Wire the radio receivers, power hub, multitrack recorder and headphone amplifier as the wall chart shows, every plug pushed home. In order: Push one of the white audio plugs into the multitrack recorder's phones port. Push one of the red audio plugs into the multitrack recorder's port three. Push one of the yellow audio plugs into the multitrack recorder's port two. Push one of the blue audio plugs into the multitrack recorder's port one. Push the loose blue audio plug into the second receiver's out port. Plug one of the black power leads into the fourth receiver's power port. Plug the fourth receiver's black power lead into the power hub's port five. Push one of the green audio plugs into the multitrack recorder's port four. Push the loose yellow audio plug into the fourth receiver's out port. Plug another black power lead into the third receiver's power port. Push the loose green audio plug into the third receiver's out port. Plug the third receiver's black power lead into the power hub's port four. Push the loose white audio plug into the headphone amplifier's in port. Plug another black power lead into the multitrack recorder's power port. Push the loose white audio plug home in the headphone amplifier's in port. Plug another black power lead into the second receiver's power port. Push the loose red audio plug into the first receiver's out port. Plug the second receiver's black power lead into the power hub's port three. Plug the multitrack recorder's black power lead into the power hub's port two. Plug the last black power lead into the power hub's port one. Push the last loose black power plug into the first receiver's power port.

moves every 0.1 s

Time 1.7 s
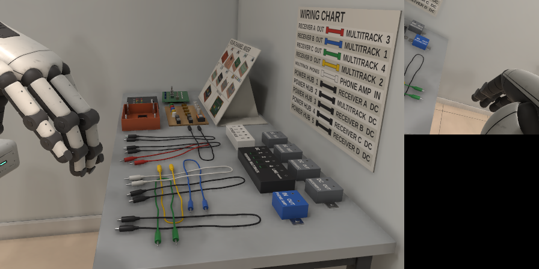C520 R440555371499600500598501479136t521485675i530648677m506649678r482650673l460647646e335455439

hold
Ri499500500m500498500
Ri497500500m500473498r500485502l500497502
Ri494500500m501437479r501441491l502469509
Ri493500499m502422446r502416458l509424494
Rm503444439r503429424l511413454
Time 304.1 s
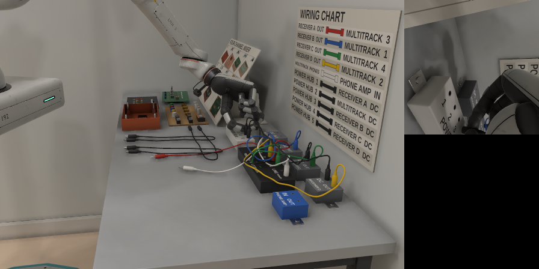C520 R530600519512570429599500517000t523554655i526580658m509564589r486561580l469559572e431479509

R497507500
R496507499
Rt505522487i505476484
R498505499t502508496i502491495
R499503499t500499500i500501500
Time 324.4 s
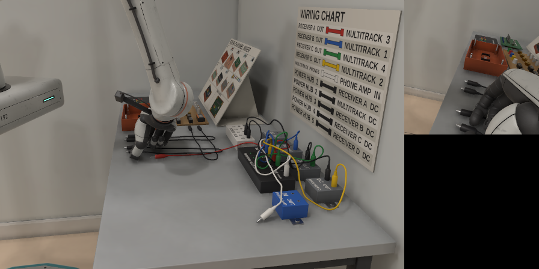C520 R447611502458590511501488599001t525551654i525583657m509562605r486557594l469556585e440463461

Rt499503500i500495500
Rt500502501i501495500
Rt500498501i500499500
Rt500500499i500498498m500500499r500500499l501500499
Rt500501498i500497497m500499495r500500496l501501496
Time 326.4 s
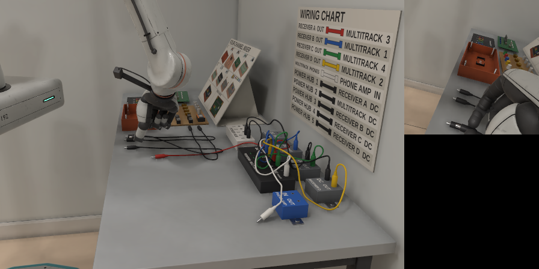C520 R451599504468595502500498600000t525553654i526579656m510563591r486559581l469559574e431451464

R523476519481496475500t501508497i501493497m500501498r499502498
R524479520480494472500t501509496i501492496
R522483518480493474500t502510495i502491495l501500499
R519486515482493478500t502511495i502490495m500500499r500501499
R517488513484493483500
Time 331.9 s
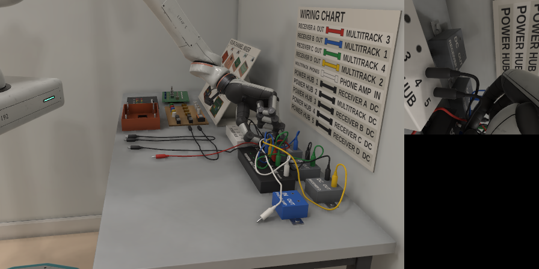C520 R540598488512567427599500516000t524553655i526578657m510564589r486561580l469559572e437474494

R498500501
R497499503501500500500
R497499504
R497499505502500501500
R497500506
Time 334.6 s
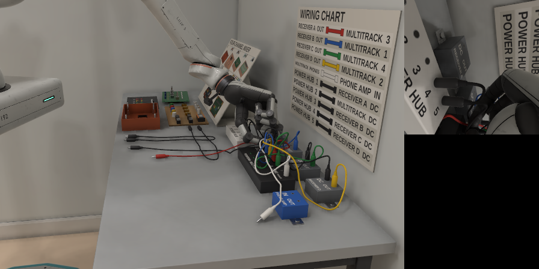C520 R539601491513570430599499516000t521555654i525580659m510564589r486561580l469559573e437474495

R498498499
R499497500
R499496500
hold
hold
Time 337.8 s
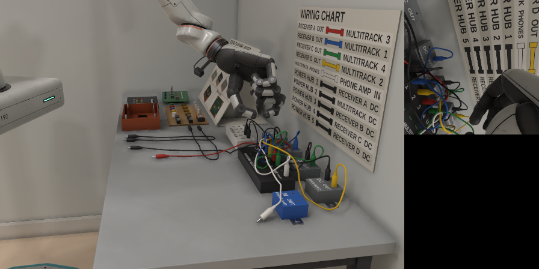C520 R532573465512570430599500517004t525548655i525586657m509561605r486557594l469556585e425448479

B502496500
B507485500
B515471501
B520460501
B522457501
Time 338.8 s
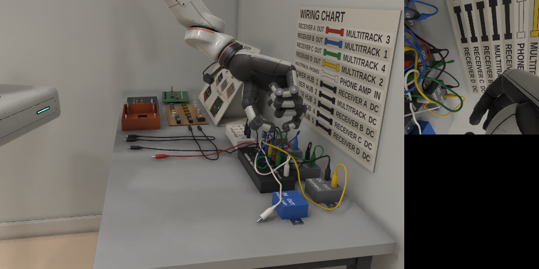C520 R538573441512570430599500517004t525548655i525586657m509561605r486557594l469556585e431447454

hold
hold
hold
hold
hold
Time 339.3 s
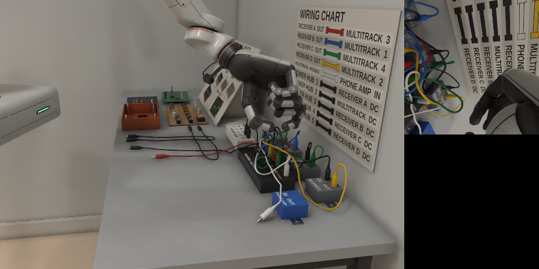C520 R538573441512570430599500517004t525548655i525586657m509561605r486557594l469556585e431448454

R500499495500499502500
R501498491499497504500
R503498485498493508500
R504498480498491512500
R504500480499490515500
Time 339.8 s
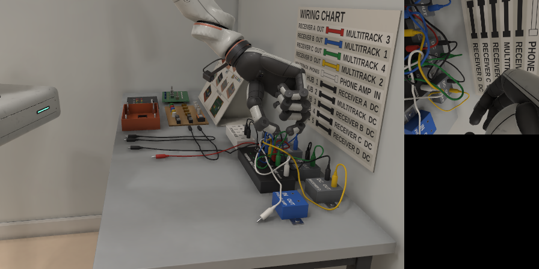C520 R540573434509569429595516527004t525548655i525586657m509561605r486557594l469556585e432447450

R503501482501489516500
R503502485502489514500
R502502488503491512500
R501503491503492512500
R501503493504492511500
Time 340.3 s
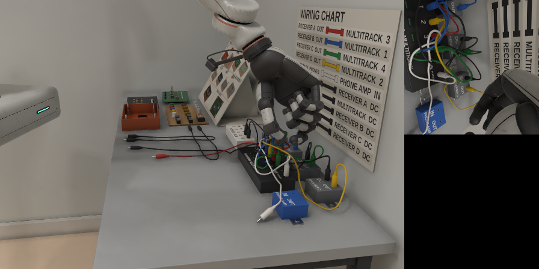C520 R541575428503573432581538545004t525548655i525586657m509561605r486557594l469556585e434448443

R501504493504492509500
R501505493504492509500
R500506494505492510500
R500505495506491510500
R499506494506490510500
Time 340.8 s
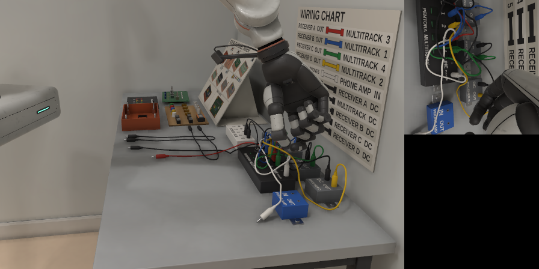C520 R542579426501579438565547560004t525548655i525586657m509561605r486557594l469556585e438451438

R499507494507490511500
R499508493509488512500
R500508493510486512500
R499509493511485511500
R499511493513483511500
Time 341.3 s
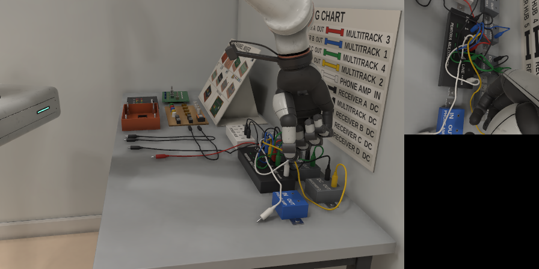C520 R543583424498587450539546580004t525548655i525586657m509561605r486557594l469556585e445461431

R498512492515481511500
R498513492516480510500
R497514491517479508500
R496516491518479507500
R494516491516481505500
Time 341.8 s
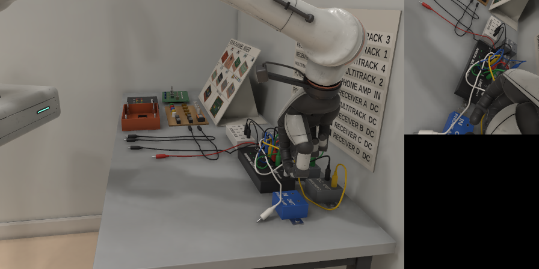C520 R543592421499598481493519598004t525548655i525586657m509561605r486557594l469556585e454483419

R493516492514483502500
R492515493512485501500
R490517492511487501500
R489517494508491500500
R490513496503495501500
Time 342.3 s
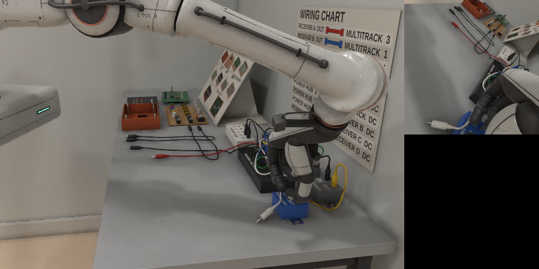C520 R539600418502600501470500595004t525548655i525586657m509561605r486557594l469556585e456506412

R493506499
R496503500500500501500
hold
hold
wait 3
R498499500
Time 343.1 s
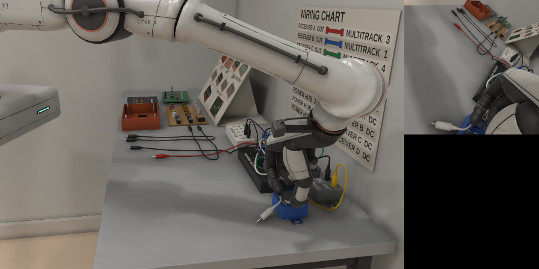C520 R538602418501600501469499595004t525548655i525586657m509561605r486557594l469556585e456508412

hold
R498499500
hold
hold
R496499499499499500500
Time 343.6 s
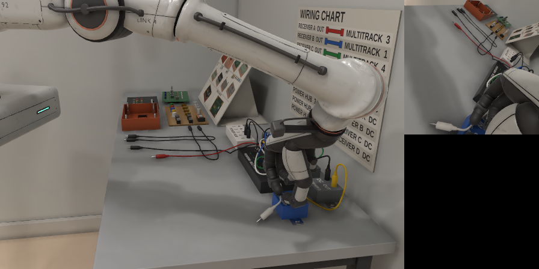C520 R538602418501600501469499595004t525548655i525586657m509561605r486557594l469556585e456508412

R493501498497498499500
R488503496494496499500
R483505495493493499500
R484508496494493499500
R488511496495495500500
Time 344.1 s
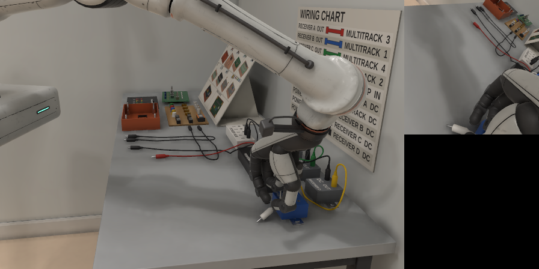C520 R532605416503600492461509592004t525548655i525586657m509561605r486557594l469556585e456495414

R493510497497498500500
R496507499
R498502500
hold
Rt500502500i500497500
Rt500504500i501495500
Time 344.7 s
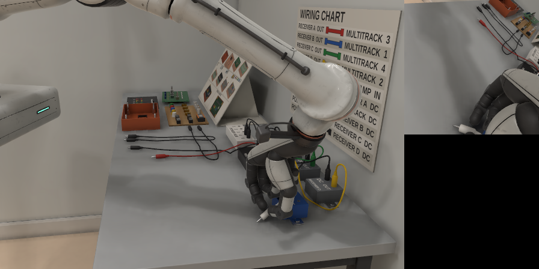C520 R530608415503599489459511591003t525549655i525585657m509561605r486557594l469556585e456494414

Rt500504500i501495500
Rt500504500i501494500
Rt499503500i500495500
Rt499503500i500494500
Rt500500499i500498498r500500499l501500499
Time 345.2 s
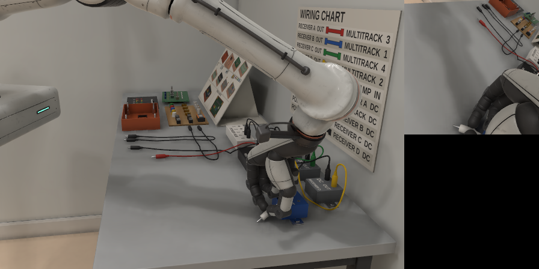C520 R530608415503599489459511591000t524553655i526579658m509561605r486557594l469555585e456494414

Rt501502498i501497497m500500496r500500496l501500496
Rt501503497m500500495
R499497499t500504498i500496498r500500496l501501496
R499494499t500503499i500497499m500500495r500500496l501501496
R499490500r500501496l500501497
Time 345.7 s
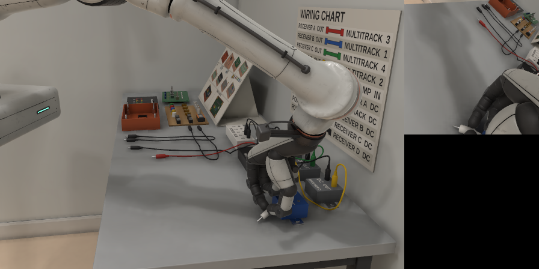C520 R531607415503599489459511591000t524552655i526579657m509561600r486557589l470556580e456494414

R499488500m500501497l500501498
R499491500r500502499
hold
hold
hold
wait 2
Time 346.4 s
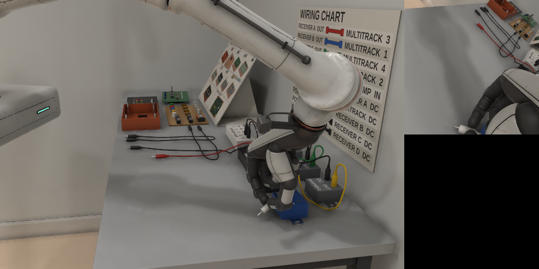C520 R531604415503599489459511591000t524552655i526579657m509562597r486559586l470557578e455492414

R499494500t501505498i501495498m500500499r500500499l500500499
R498488500t501506498m500501496r499501497l500501497
R496480502m500500496r499501496
R494474505498501501500t501506497m500500496r500501496l500501497
R493474509487507507500t501507497i501494497m500501496r500501497l500501497
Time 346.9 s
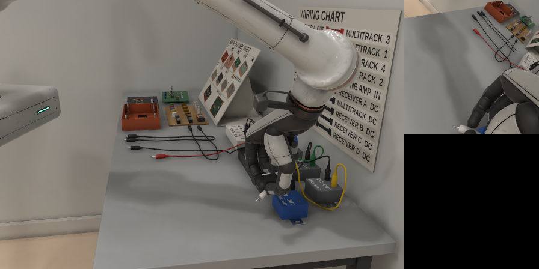C520 R529595416502599485461514591000t524553655i526579658m509563592r486560582l469559574e454484415

R493478514475514513500t501508496i501493496r500501497
R494484516469518514500t501509496i501492495r499502498
R495487515468518510500t502510495i502490495
R496490513468518506500t502511494i502489494
R497490513466518502500t502512494
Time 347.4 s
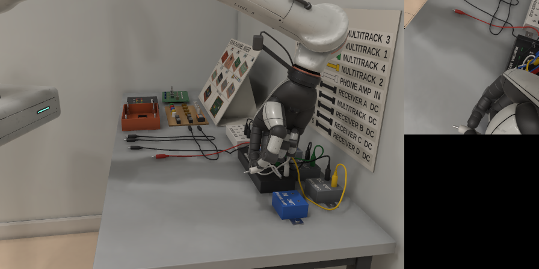C520 R525586421472574439484559579000t524553655i526579657m509564589r485561580l469559572e456484432

R497491513466516497500
R497491513467515493500
R498490512468514488500
R500491511469512484500i502488493
R501490512471510479500
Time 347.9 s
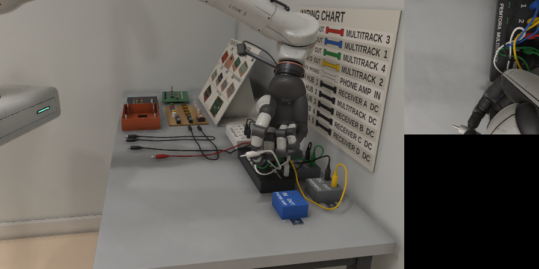C520 R524579426461536415517593531000t524553655i526579657m509564589r485561580l469559572e455485448

R504491511474507475500
R507492509479504472500
R510493506483502471500
R511495503488500470500
R511497501492497470500
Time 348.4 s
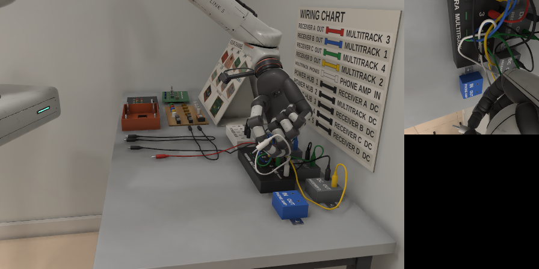C520 R529576429467525409561579500000t524553655i526579657m509564589r485561580l469559572e449475458

R511498500497495471500
R511499499501494472500
R511500497505493474500
R510501496508492476500
R509503494511491478500
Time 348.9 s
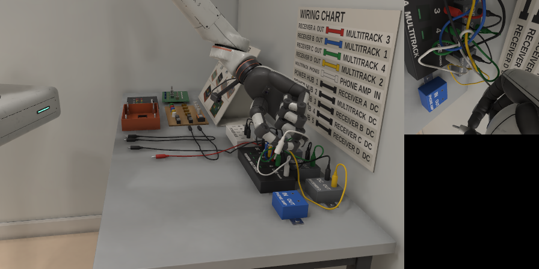C520 R538577428495541409593535511000t524553655i526579657m509564589r485561580l469559572e442462458

R508505494514491481500
R507507492516491484500
R506509491518492487500
R505513491519492490500
R505517491519493493500
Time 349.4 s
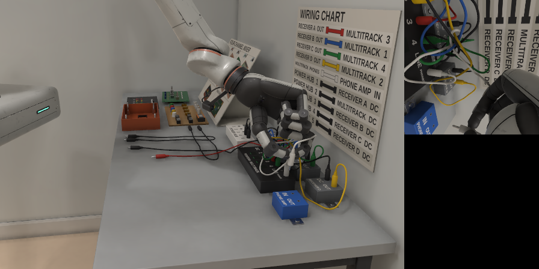C520 R543583425521565427595504531000t524553655i526579657m509564589r485561580l469559572e438453448

R504520492513495496500
R505521495
R504517498
R502510499t501509496i502491495m500500499r500500499
R500504499501500500500t501508497i502492496
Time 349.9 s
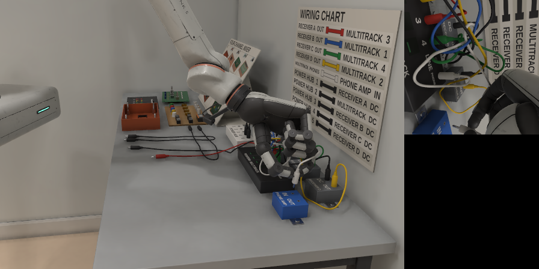C520 R546593424524570433594500533000t524553655i526579657m509564589r485561579l469559572e442458444

R499501499t501507497i502493496
Rt501506497i501494497
hold
hold
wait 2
R500498499
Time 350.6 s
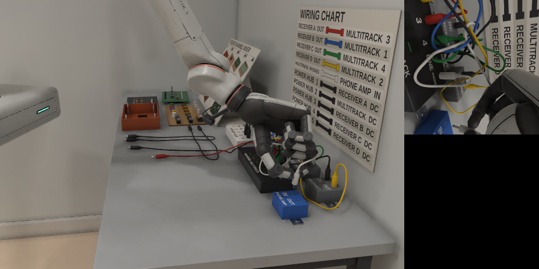C520 R546593424524570433594500533000t524553655i526579657m509564588r485561579l469559572e442458444

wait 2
R499499499
hold
R499501498501500500500t501507497i501492496m500500501
R500506497504500501500
R501508496506500502500
